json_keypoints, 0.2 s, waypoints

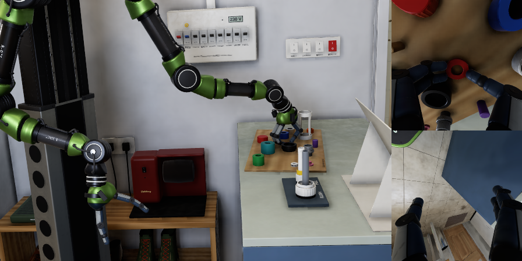R 296 -145 834, 47 28 -83, 42 76 50, 126, tips 0 -75 146, 12 74 147, -12 74 147. L 459 639 891, -1 -2 -100, 47 88 -2, 31, tips 0 24 129, 12 -24 130, -12 -23 131. Base. Camera 1333 -1200 1500, -56 79 -26, 82 57 -5
{"right": {"points": [238.7, -178.8, 934.3, 264.8, -200.1, 797.9, 326.3, -89.3, 870.6], "thumb": [0.0, -74.9, 145.6], "index": [11.5, 73.7, 146.7], "middle": [-11.5, 73.7, 146.7]}, "left": {"points": [459.9, 640.9, 1010.7, 470.8, 661.0, 890.2, 447.2, 616.1, 891.3], "thumb": [0.0, 24.2, 128.9], "index": [11.5, -24.2, 130.5], "middle": [-11.5, -23.1, 130.7]}, "base": [0.0, 0.0, 0.000]}

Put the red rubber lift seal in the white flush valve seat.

{"right": {"points": [238.7, -178.9, 934.3, 264.8, -200.2, 797.9, 326.3, -89.4, 870.6], "thumb": [0.0, -74.8, 145.6], "index": [11.5, 73.6, 146.8], "middle": [-11.5, 73.6, 146.7]}, "left": {"points": [459.6, 640.6, 1012.4, 466.7, 653.5, 892.0, 450.6, 622.8, 892.8], "thumb": [0.0, 22.0, 128.0], "index": [11.5, -22.0, 129.4], "middle": [-11.5, -21.1, 129.7]}, "base": [0.1, 0.0, 0.000]}
